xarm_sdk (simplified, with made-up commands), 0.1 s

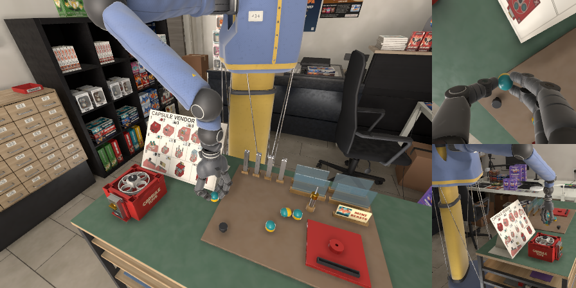R 729 -244 91, 0 1 -100, -49 87 1, 20, tips 0 -21 175, 15 20 177, -15 21 177. Base. Camera 1244 -208 650, -84 -4 -55, -3 100 -2
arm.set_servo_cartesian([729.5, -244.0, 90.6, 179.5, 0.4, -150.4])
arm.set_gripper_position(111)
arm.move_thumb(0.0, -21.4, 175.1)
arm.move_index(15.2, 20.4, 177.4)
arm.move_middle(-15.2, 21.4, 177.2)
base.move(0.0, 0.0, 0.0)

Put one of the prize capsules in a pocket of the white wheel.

arm.set_servo_cartesian([721.0, -292.2, 118.2, 179.5, -0.2, -143.5])
arm.set_gripper_position(29)
arm.move_thumb(0.0, 1.7, 165.0)
arm.move_index(15.2, 1.4, 170.2)
arm.move_middle(-15.2, 1.9, 170.2)
base.move(-0.1, 0.0, 0.0)
